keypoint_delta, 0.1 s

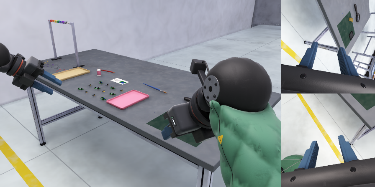R 74 282 428, -28 74 62, 91 0 41, 44. L -321 310 773, 65 67 36, 73 -67 -9, 44. Camera 550, -1 41 91, 100 2 0

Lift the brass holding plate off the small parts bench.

R506505544505507495506507492 L521507510499495510507502486
